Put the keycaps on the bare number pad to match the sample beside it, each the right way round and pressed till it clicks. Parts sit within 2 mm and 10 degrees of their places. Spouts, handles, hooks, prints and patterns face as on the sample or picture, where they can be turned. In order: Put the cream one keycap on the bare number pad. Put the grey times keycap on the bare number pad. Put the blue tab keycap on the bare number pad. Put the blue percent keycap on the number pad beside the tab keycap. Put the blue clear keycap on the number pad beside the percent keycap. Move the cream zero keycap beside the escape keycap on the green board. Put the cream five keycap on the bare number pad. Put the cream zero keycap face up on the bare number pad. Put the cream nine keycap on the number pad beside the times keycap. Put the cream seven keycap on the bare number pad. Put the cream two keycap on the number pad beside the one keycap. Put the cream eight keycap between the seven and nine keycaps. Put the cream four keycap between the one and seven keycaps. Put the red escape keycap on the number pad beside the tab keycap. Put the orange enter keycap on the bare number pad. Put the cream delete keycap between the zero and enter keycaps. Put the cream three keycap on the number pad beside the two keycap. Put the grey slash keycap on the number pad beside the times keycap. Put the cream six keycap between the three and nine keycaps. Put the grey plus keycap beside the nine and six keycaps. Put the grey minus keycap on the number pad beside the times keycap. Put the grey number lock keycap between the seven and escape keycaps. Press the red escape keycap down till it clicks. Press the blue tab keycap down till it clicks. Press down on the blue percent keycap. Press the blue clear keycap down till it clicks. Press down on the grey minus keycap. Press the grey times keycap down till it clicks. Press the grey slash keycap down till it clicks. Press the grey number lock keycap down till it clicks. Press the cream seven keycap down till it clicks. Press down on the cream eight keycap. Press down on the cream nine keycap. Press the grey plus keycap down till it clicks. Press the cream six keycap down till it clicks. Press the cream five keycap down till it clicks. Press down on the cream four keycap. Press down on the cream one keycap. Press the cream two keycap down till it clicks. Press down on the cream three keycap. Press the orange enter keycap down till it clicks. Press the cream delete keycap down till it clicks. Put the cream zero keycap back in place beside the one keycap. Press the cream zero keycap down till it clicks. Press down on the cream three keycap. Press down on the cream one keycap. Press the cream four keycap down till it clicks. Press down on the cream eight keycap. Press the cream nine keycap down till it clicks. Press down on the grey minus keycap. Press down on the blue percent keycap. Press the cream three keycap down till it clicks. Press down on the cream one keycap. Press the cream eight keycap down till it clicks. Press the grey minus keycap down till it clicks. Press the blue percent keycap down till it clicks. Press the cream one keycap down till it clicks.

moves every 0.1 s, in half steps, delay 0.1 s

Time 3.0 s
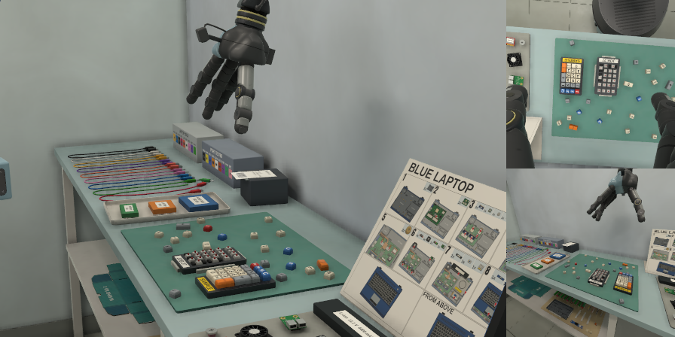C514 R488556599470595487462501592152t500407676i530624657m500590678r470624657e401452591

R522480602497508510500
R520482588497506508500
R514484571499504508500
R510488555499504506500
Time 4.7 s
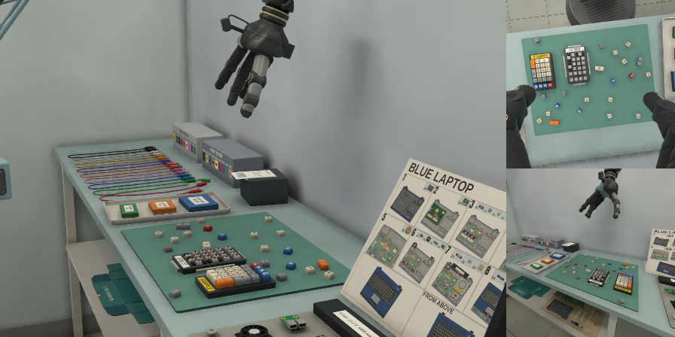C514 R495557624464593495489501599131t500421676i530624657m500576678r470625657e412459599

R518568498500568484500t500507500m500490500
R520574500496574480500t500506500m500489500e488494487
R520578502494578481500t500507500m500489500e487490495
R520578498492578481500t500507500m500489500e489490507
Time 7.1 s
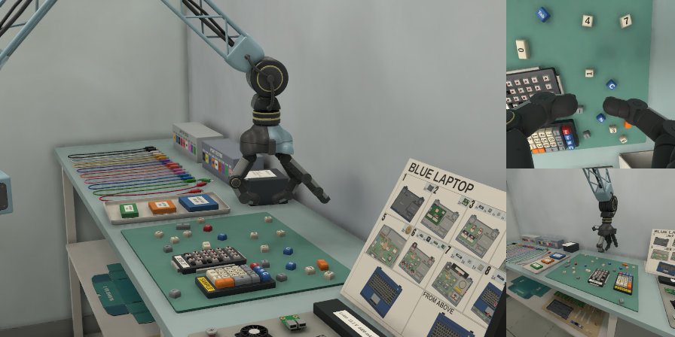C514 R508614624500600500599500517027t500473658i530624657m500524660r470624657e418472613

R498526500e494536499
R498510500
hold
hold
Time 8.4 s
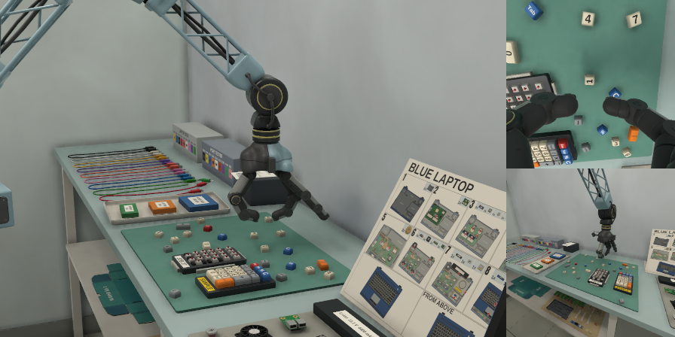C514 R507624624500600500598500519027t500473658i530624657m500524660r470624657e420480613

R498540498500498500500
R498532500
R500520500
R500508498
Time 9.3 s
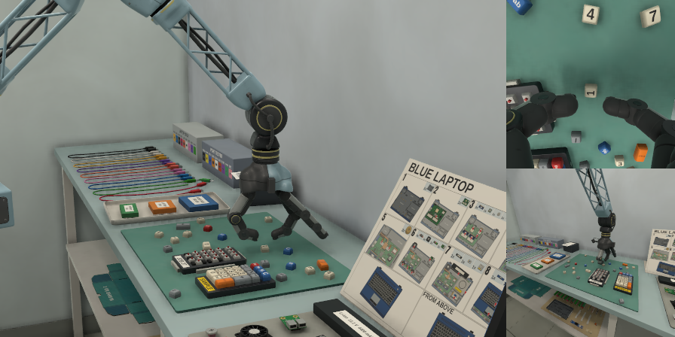C514 R507631624500600500598500520027t500473658i530624657m500524660r470624657e423483613

R500518502t500504500m500495500
R498522500500498500500t500505500m500495500
R498518500m500495500
R500512500t500504499m500495500
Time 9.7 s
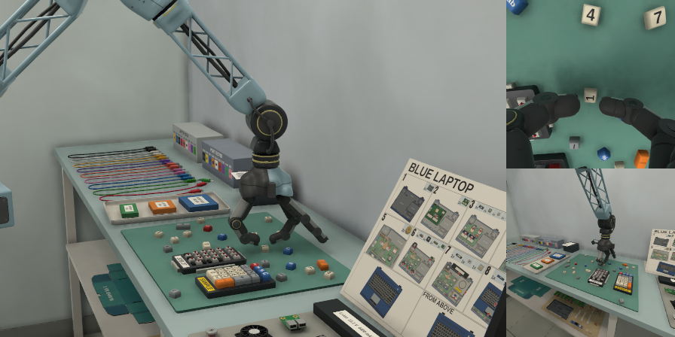C514 R507635624500600500598500521017t500478659i530624657m500518660r470624657e425485613

Rt500504499m500495500
R500502500t500504499m500495500
Rt500504500m500495500
Rt500504500m500495500
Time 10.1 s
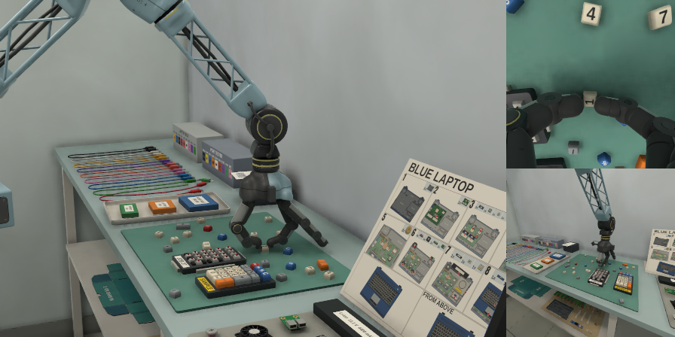C514 R507636624500600500598500521008t500481658i530624657m500513661r470624657e426486613

Rt500500499i500499501m500498498r500499501
R500496500t500501498i500495504m500497497r500495504
R498490500500502500500i500493506r500493506
R496478498500510500500t500503499i500493506m500496499r500493506
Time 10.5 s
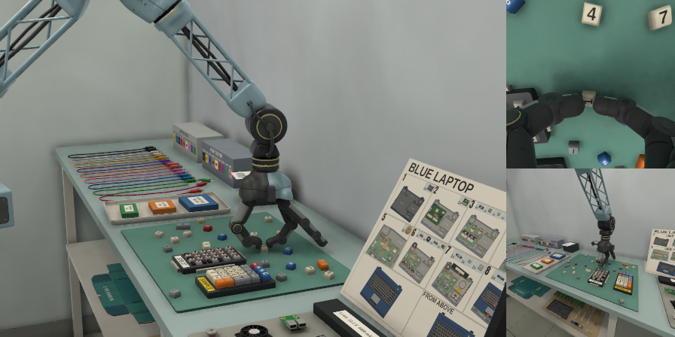C514 R507635624500600500598500521008t500481658i530622660m500512660r470622660e425485613

R492468497500520500500i500493506r500493506
R483464494500538500500
R475466493500554500500i500499501m500496498r500499501
R467472490498572500500i500502499r500502499
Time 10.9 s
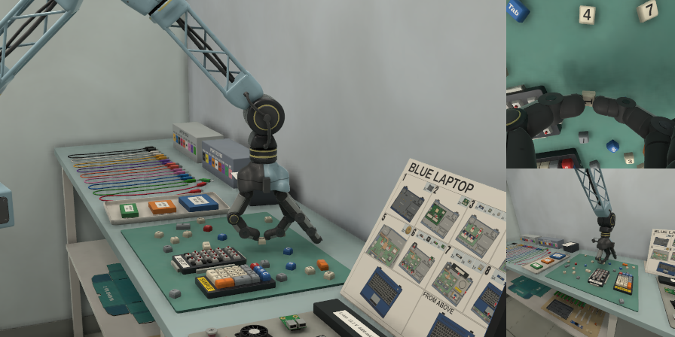C514 R504629623500600500600500501008t500481658i530615666m500513661r470615666e420480616

R460480486498586500500
R456488485500596500500
R454496483500602500500
R452500483498606502500e475484531
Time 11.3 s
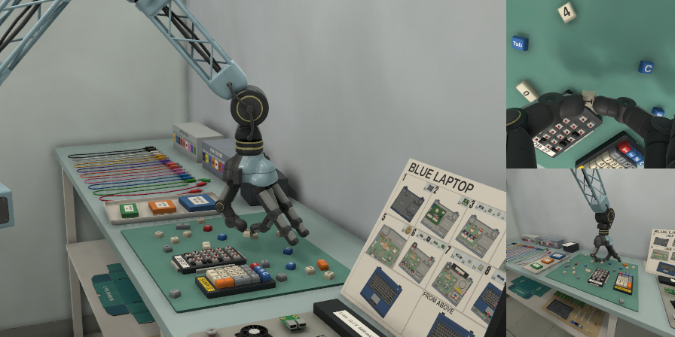C514 R495625620500600500574500433008t500481658i530616665m500512661r470616665e413474623

R452500483498608502500
R452498483498608500500
R452500483498608500500
R452500483498608500500
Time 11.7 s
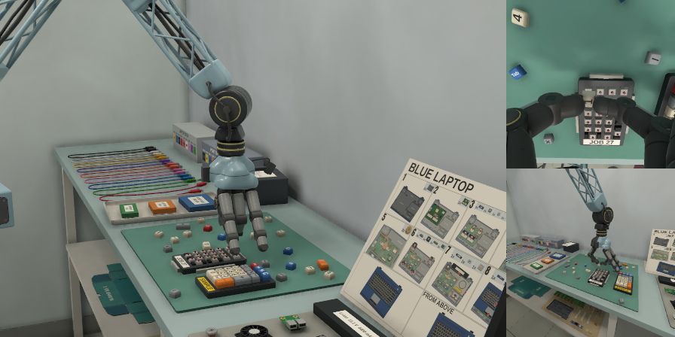C514 R485625616500600500505500400008t500481658i530616665m500512661r470616665e408471630

R454500481500606500500
R454500483500602500500
R456502485498598502500
R460502488498588502500
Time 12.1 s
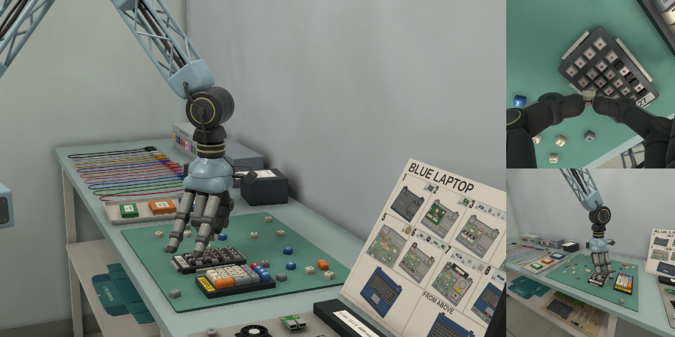C514 R476625613500600501442501419008t500481658i530616665m500512661r470616665e403469637

R467506490498574500500
R475510491498556500500
R483512492498538500500
R492510497500520502500
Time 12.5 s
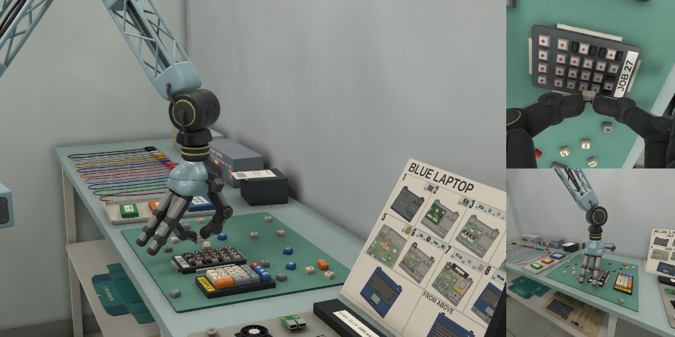C514 R470627611500600500409501459008t500481658i530616665m500512661r470616665e402470642

R496508496500510502500
R498504498
hold
hold
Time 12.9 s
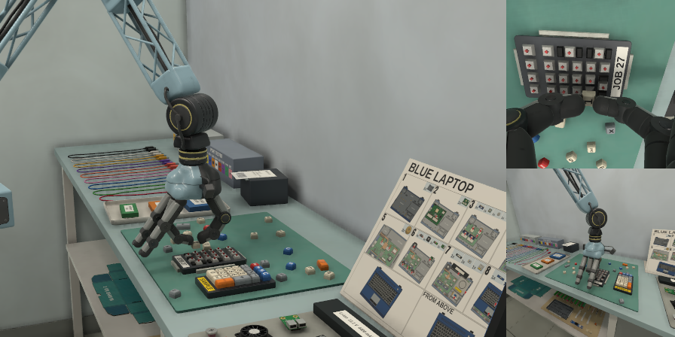C514 R469628611500600500407500463008t500481658i530616665m500512661r470616665e403470643

hold
R500508500
R498514498
R498518498
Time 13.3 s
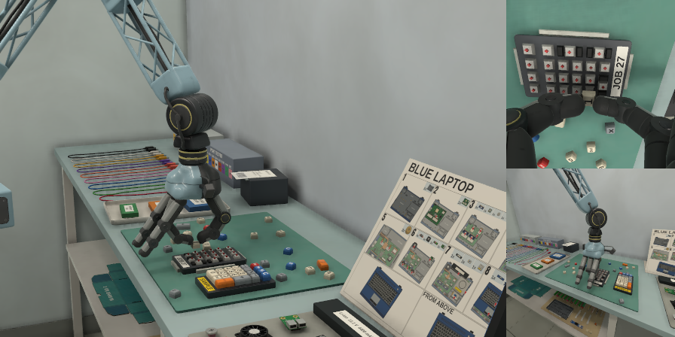C514 R469630610499600500407500463008t500481658i530616665m500512661r470616665e404471643

R500514498
R500508500
hold
hold
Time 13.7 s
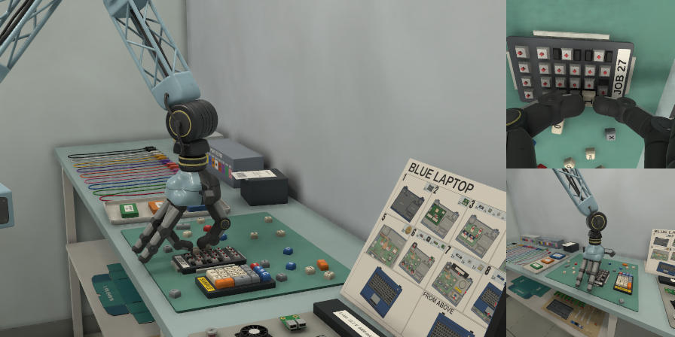C514 R469632610500600500407500463008t500481658i530616665m500512661r470616665e405472642

Rt500502499i500501499r500501499
Rt500501500i500501500m500499500r500501500
Rt500499500m500501500
Ri500501499r500501499
Rt500498500m500502500
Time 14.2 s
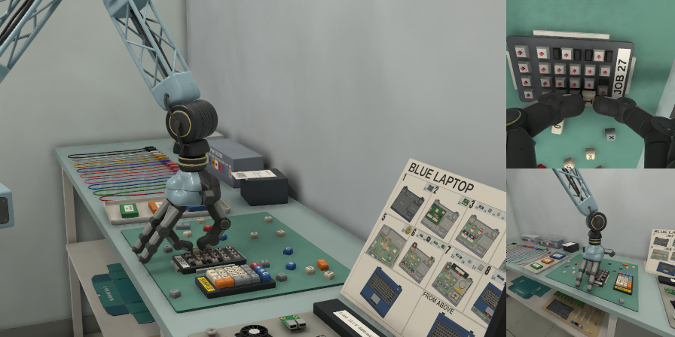C514 R469632610500600500407500463009t500481658i530615665m500513661r470615665e405472642

Rt500496500i500504497m500506500r500504497
Rt500494499i500506495m500508499r500506495
Rt500496499i500507494r500507494
Rt500499500
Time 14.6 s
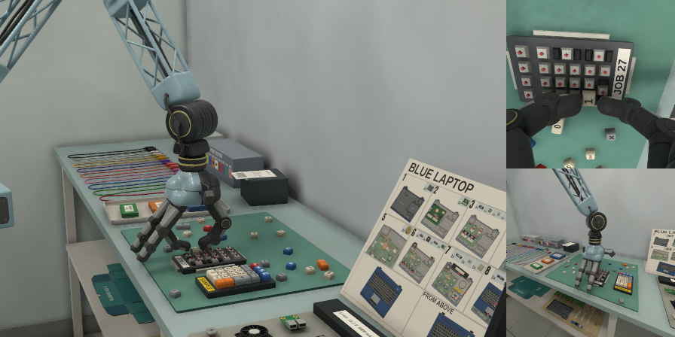C514 R469632610500600500407500463020t500476658i530621660m500520660r470621660e405472643

Ri500503497r500503497
Ri500502498r500502498
hold
R500498500
R498492502
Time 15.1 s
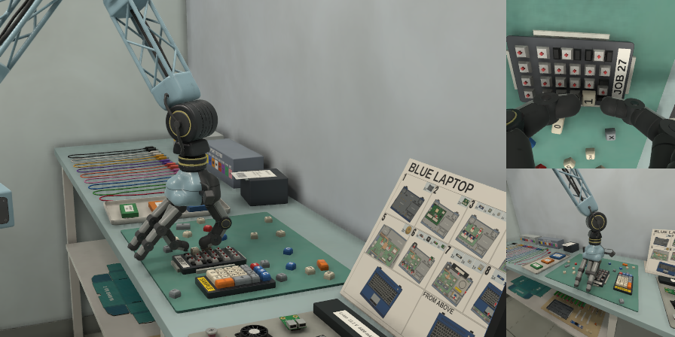C514 R469631610500600500407500463021t500476658i530624657m500521660r470624657e405472643

R496484504
R484478516500496498500
R469476528500492498500
R454488539500490500500
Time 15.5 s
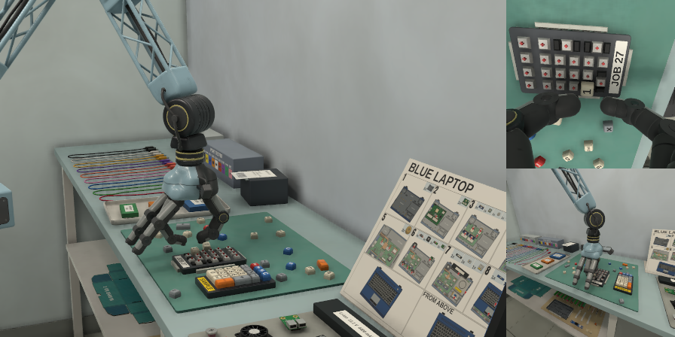C514 R464627614501600500409501459021t500476658i530624657m500521660r470624657e399468643

R449504548500488502500
R449522550500488502500
R453528544500488500500e490494503
R467526530500492500500
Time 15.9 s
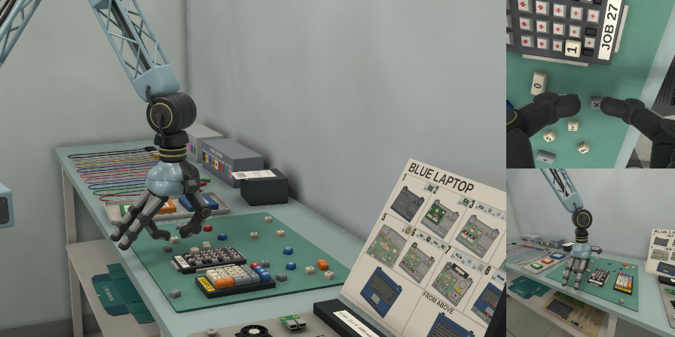C514 R454631624500600500412500452021t500476658i530624657m500521660r470624657e394466645

R483518514500496500500
R495510507
hold
hold
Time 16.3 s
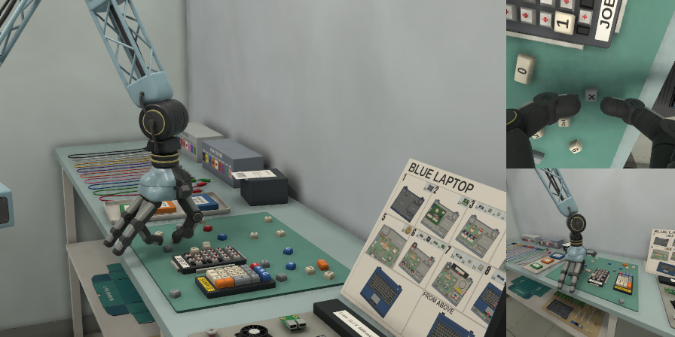C514 R453633625500600500413500451021t500476658i530624657m500521660r470624657e395466646

R500510498t500502500m500498500
R500518498t500505500m500495500
R500516500
Rt500504500m500495500
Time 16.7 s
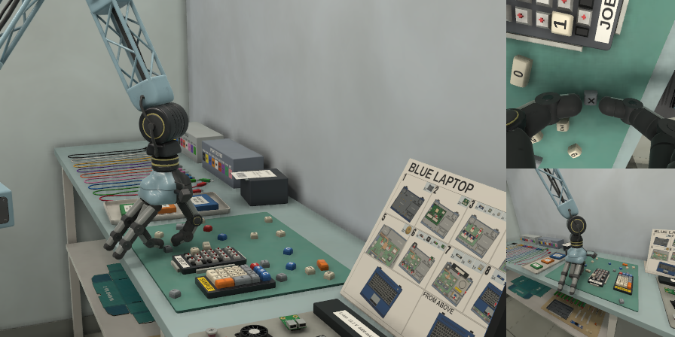C514 R453636625500600500413500451013t500480658i530624657m500517660r470624657e397467645

Rt500504500m500495500
Rm500495500
Rt500504499m500495500
Rt500500499m500498499
R500496500t500501498i500496504m500497498r500496504
